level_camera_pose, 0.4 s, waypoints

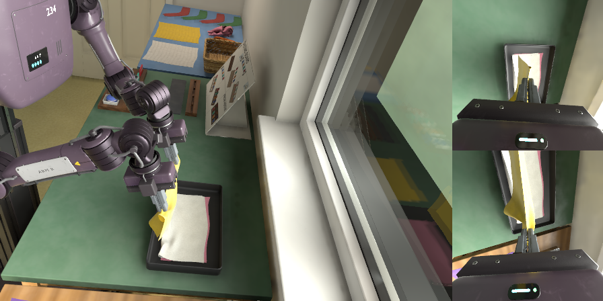R -53 666 601, 31 95 -2, 95 -31 -4, 2. L -45 666 781, 31 95 -2, 95 -31 -4, 2. Base. Camera 846, 10 61 78, 99 -16 0
R487667400531595498595469496002 L489667445531595498595469496002 B500500500

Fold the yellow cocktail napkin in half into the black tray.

R477668400522598500598478500000 L477668445522598501598478501000
